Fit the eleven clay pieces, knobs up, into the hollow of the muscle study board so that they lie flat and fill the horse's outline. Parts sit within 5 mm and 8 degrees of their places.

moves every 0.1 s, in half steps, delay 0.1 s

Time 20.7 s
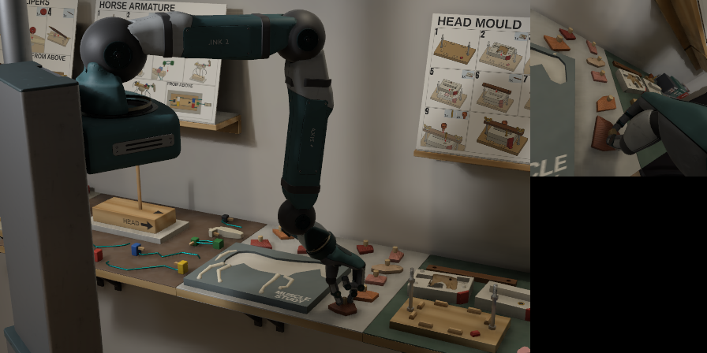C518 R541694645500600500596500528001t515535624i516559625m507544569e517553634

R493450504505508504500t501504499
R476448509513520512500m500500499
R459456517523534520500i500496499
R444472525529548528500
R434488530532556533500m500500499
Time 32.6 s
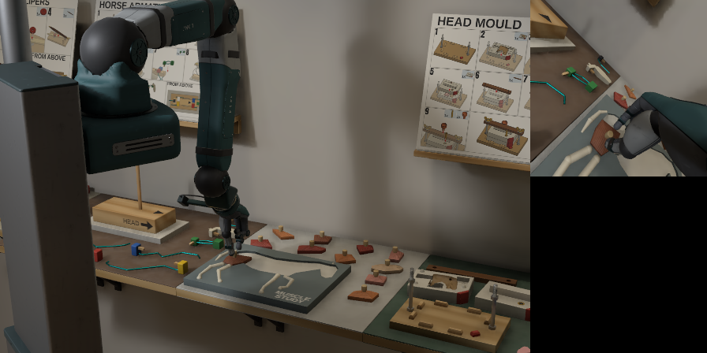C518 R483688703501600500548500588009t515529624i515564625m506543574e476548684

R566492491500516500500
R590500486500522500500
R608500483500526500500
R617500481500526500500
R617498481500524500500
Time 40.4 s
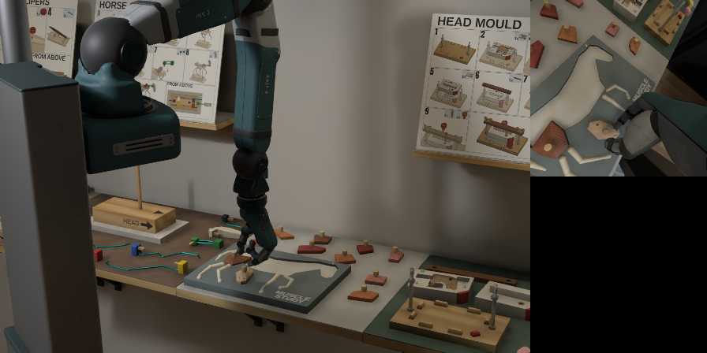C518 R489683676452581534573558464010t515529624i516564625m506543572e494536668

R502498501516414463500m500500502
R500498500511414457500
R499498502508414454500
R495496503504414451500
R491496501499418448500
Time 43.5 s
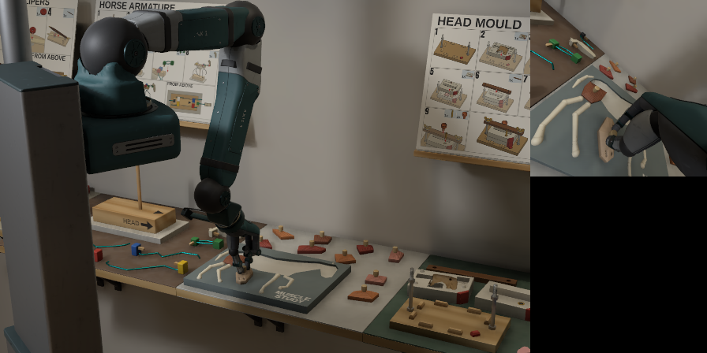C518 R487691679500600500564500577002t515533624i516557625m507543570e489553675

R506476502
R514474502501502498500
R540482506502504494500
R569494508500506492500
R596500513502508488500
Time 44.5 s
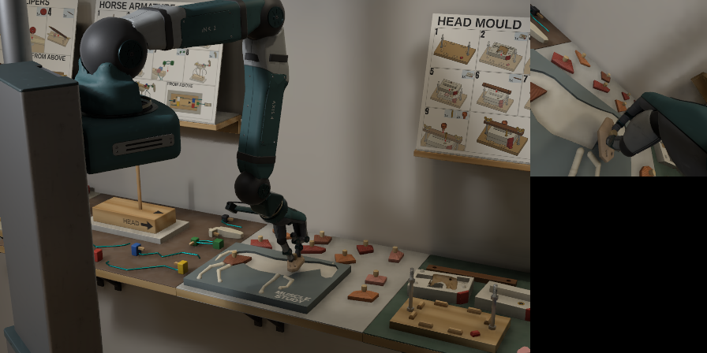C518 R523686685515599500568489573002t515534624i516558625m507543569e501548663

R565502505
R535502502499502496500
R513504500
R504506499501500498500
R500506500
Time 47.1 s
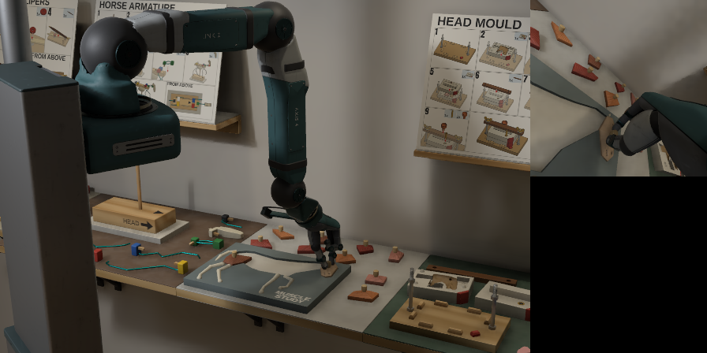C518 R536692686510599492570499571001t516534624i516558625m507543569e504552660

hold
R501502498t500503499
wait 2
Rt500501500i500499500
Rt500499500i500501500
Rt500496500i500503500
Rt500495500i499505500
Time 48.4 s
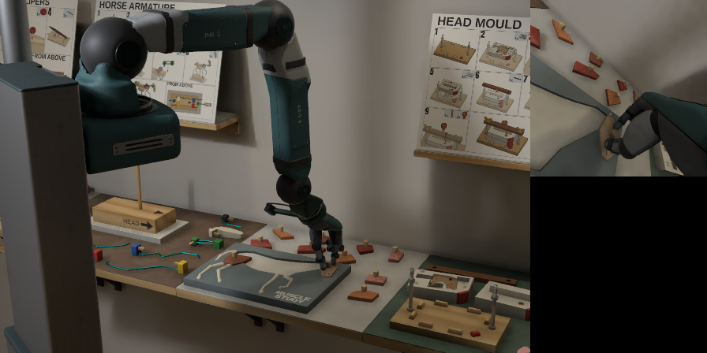C518 R536692686507599490570502572010t516529624i515564625m507543569e504552660

R500496500i500500501
R500488500i500499500
R499482502i500499500m500500502
R500478508502500501500i500500499
R496478520i500501500m500501503
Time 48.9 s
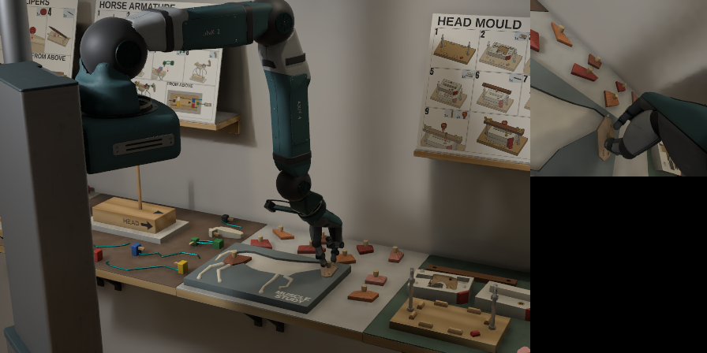C518 R536689687507599490570502571010t516529624i515564625m507543570e503549660

R491484550503498503500m500500502
R486494579507496504500m500500502
R483500604509494505500m500500502
R478500613508494507500m499500502
R479498609508496507500
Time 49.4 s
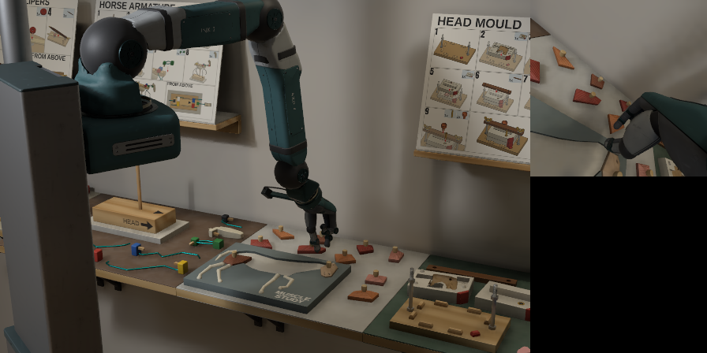C518 R533687707503600496567501574010t516529624i516565625m506543573e496550668

R481500595508498507500m500500501
R486500567t499500500
R491502537
R495504515502500501500
R498506506
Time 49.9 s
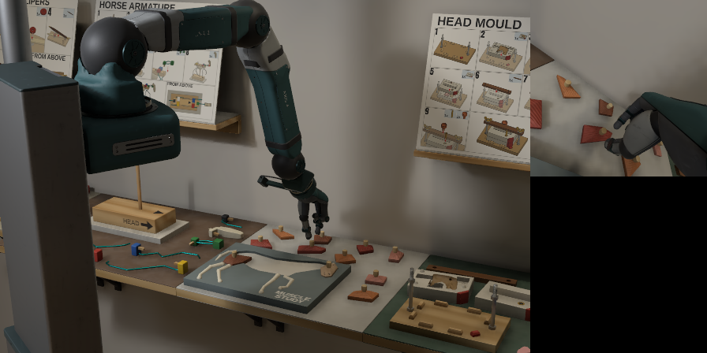C518 R530688722500600500566500575010t515529624i516565625m507543574e491554673

R498506499
R500504500
R500502500
hold
hold
R505504506
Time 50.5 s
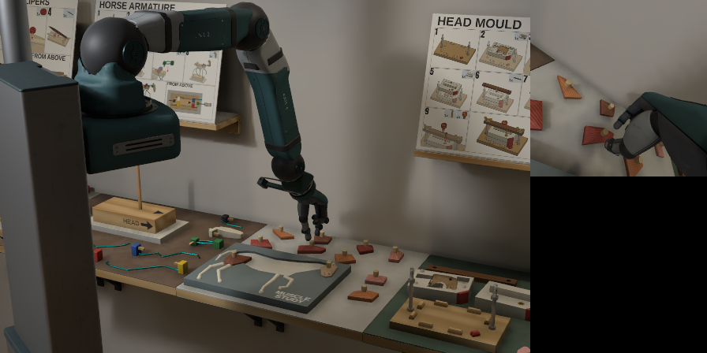C518 R529689722500600500566500575010t515529624i516565625m507543574e491555673

R507510512
R502522513500498500500
R495530509t500505500i500496500
R494526505
R497516503i500495500
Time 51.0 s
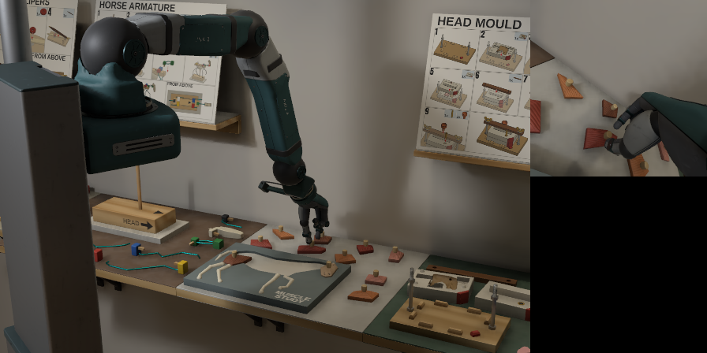C518 R530694725500600500566500575007t515531624i516563625m507543574e491561674

R498508501
Rt500503499i500496499m500500499
Rt500502500i500498500m500500501
R500500500t500503499i500497499m500500499
Rm500500498
Ri501496499m500500497
R500494500t500503499m500500497
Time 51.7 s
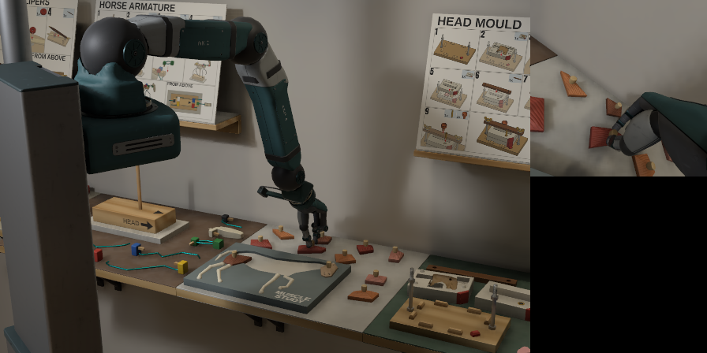C518 R529695725500600500566500575002t515534624i516559625m507544572e490562674

R500484500m500500497
R501468498
R499456491m500500498
R499460470499500498500
R497472447497500497500
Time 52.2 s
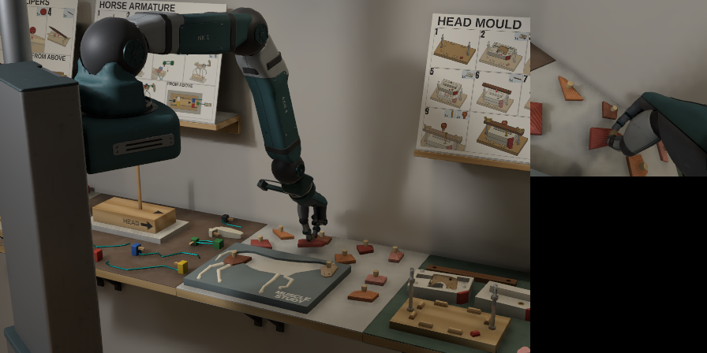C518 R529688724500600500566500575001t515534624i516558625m507544569e491553674

R497486422495500496500
R494494404493502496500
R494500404493502496500
R496500417495502496500
R499504443497502497500
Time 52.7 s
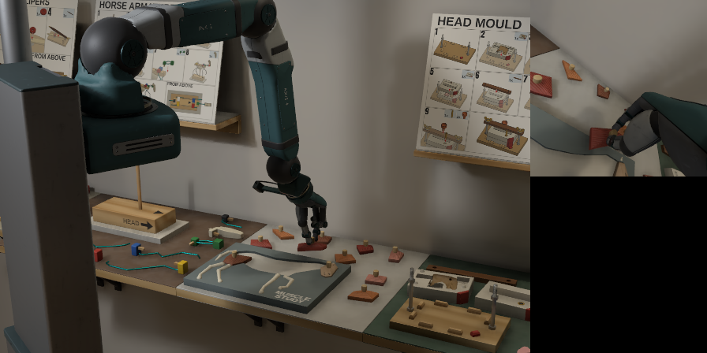C518 R528686703504600496566500575001t515534624i516558625m507544568e497546668

R501504469
R502506488498500499500
R501506496
R501506498
hold
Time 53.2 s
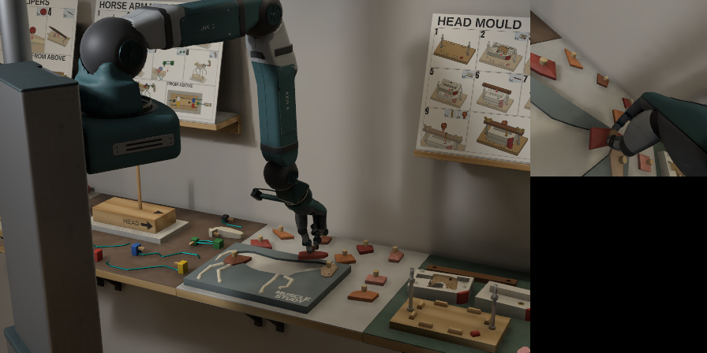C518 R528687697506600494567501574001t515534624i516558625m507544568e498547666

R500502500t501503499i500497499
hold
hold
hold
R501502498501506502500
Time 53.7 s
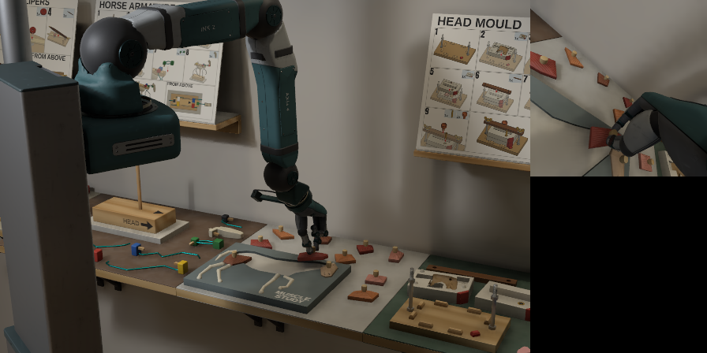C518 R528687697506600494567501574002t515534624i516558625m507544568e498547666

R503504497505510504500
R503504497505508504500
R502506499504506501500
R500510500
R500512500
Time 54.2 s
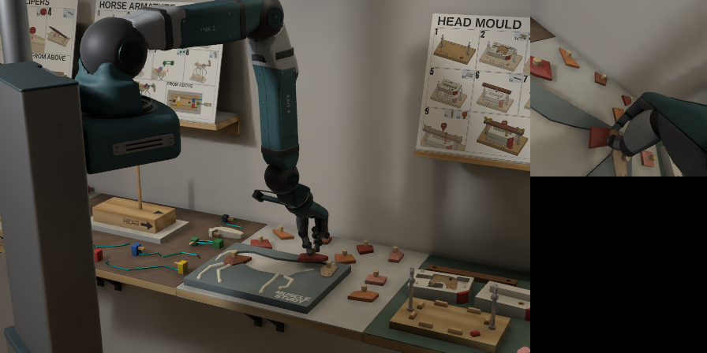C518 R528689696503600497571500570002t515534624i516558625m507544568e499549666

R500512500
R501510498
R500508500
R500506500
R502504501
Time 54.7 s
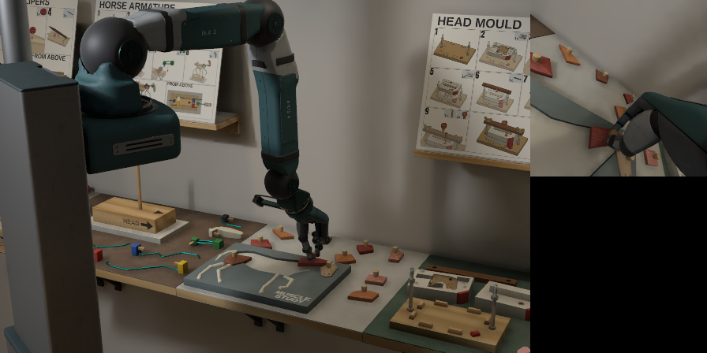C518 R528691696503600497571500570002t515534624i516558625m507544568e499552666

hold
R504500501
R504500501
R502502499
R501504498
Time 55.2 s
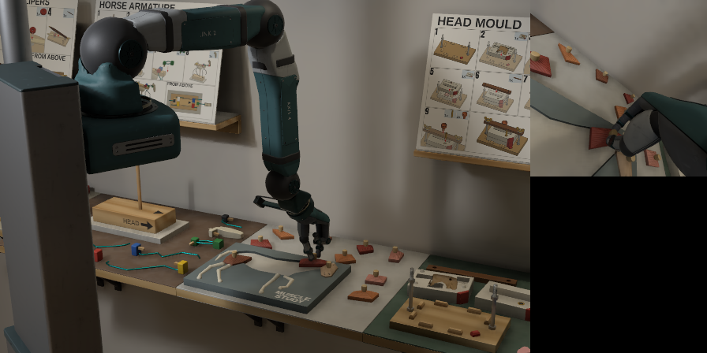C518 R529692697503600497571500570002t515534624i516558625m507544568e499552666

R501504498
hold
hold
Rt500502500i500498500
Rt500501500i500499500
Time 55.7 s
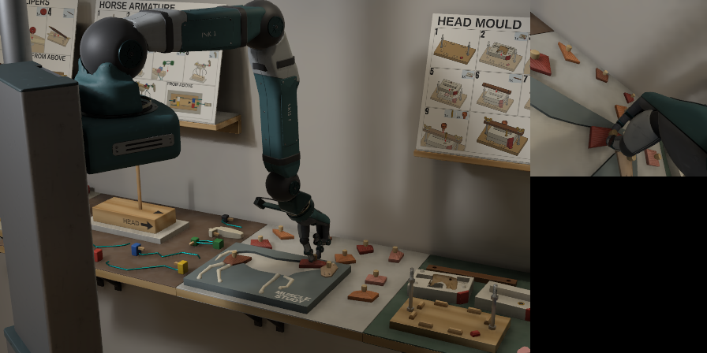C518 R529692696503600497571500570002t515534624i516558625m507544568e499553666

Rt500499500i500501500
Rt500497500i500503500
Rt500496500i500504500
Rt500497500
Ri499503500m500500502
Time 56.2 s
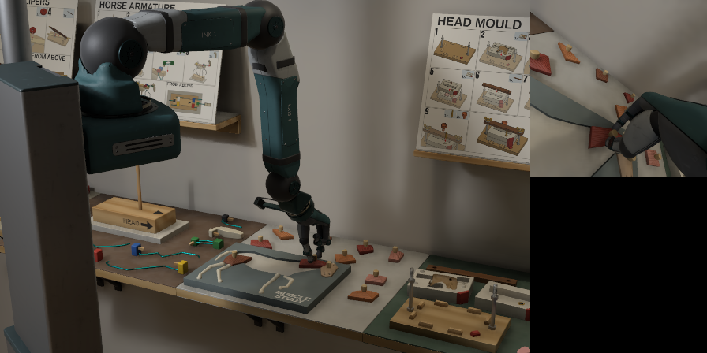C518 R529692696503600497571500570007t515530624i516561625m507544568e499553666

Ri499503500
Rm500501503
R500498500t500499500m500500502
R500496500m499500502
R500490500m499500502
R500484500m500500502
R498478506m500500502
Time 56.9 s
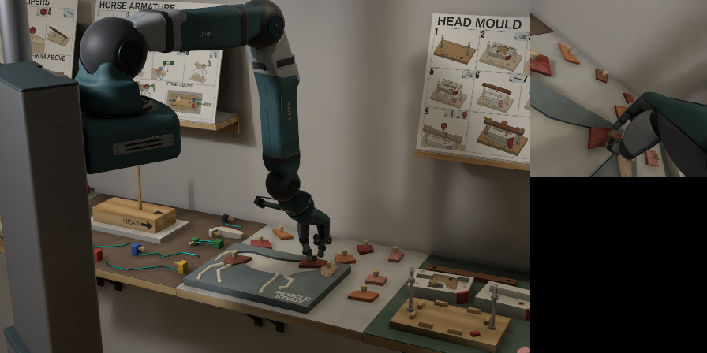C518 R529691696503600497571500570010t515529624i515565625m506544573e499551666

R495476515500498500500
R488482538500494500500
R479492563499490502500
R470498585501486502500
R463500602501482502500
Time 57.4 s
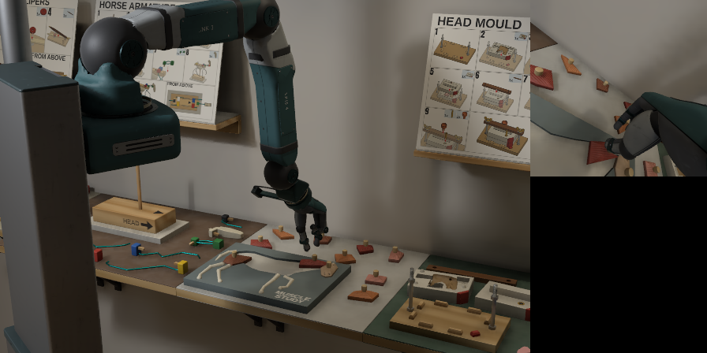C518 R526687706502600498567500574010t515529624i515565625m506544574e494549671

R461500607502482501500
R460500609502484501500
R460500609501484502500
R462498610501486502500
R464500598501488502500
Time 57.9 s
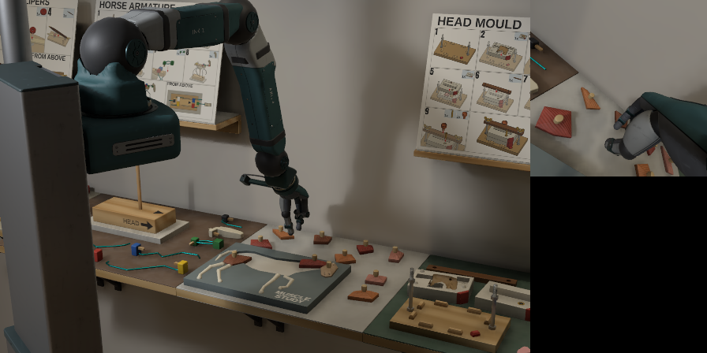C518 R518687730501600499557500582010t515529624i515565625m506544574e485553679

R469500580502490501500
R480502552502494501500
R489500530
R495504511
R497506503
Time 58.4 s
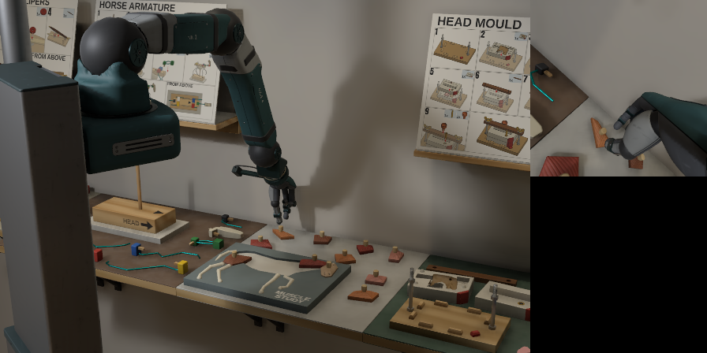C518 R511687748500600499550501586010t515529624i515565625m506544574e478559683

hold
R500504500
hold
hold
hold
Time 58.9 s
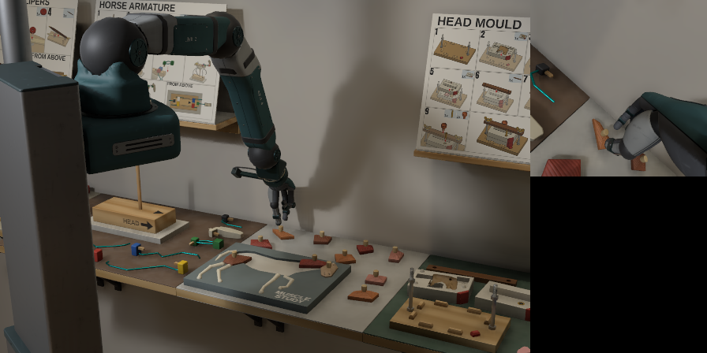C518 R511689749500600500550500586010t515529624i515565625m506544574e478560683

R502504507
R503512511
R500524513500498500500
R496530507t500504500i500495500
R495526503
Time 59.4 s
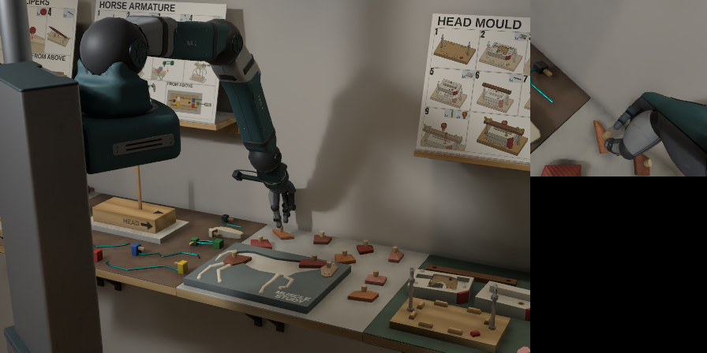C518 R511693751500600499550501587009t515530624i515564625m506544574e477566683

R496516501i501495500
R498506501t500503500i500497500
Rt500503500i500498500
R500500500t500499500i500498499
Rt500502499i501495498m500500498
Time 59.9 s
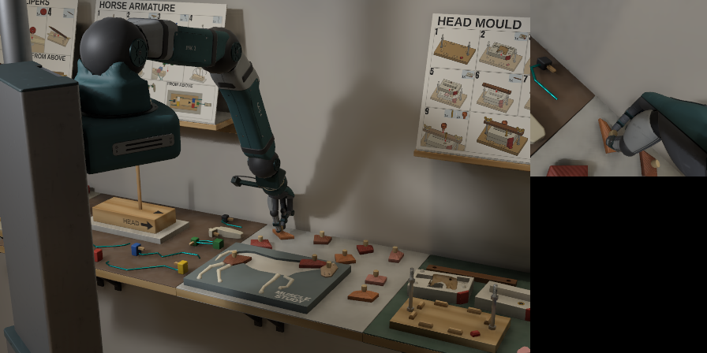C518 R511695751500600500549500587003t515534624i516559626m506544574e476568683

Rm500500497
Rt500504499m500500497
Ri500498500m500500497
R500494500m500500497
R501484498
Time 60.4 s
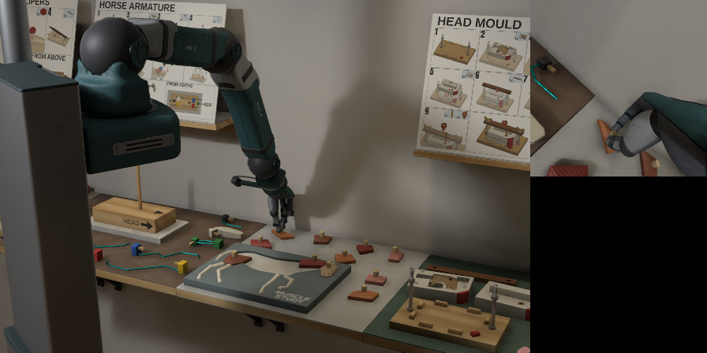C518 R511695751500600500549500587002t515534624i516558625m506544570e476568683

R500466494501502502500
R498450485502508507500
R491446460502524515500
R488454431504540526500
R483474405504556535500
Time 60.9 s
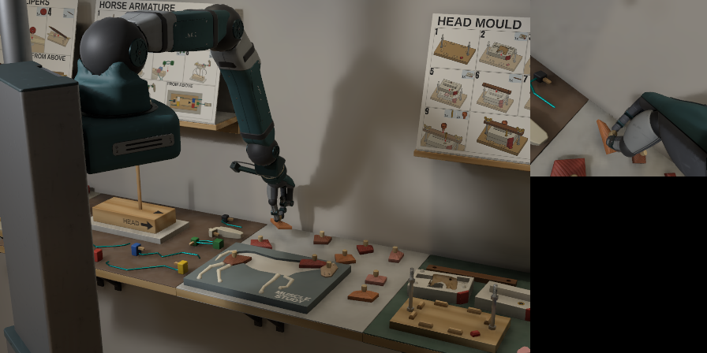C518 R509684743490599503562504578002t515534624i516558625m506544569e479552683

R481490390504568541500
R477500382506574542500
R476504380505576539500
R475506377505576539500
R473504377503578537500
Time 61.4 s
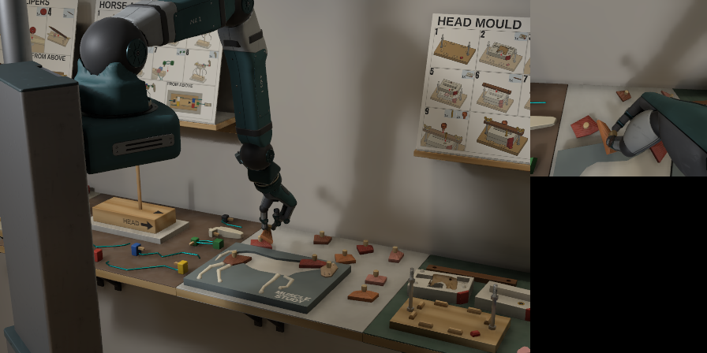C518 R502683715464590524592529528002t515534624i516558625m506544569e485541677

R471504376504580535500
R470504378505580533500
R470504378503582530500t501503499m500500499
R469506382501580530500
R472512393501574525500
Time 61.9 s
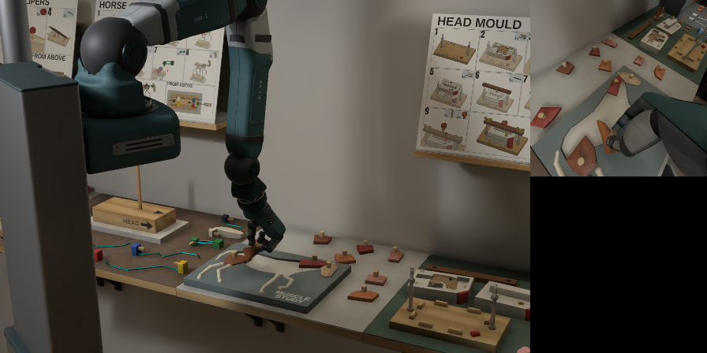C518 R494683685469578554577554466002t515534624i516558625m506544568e492540671

R475522411500562521500
R485530441500542513500
R493534469500522506500
R498528487
R501516496
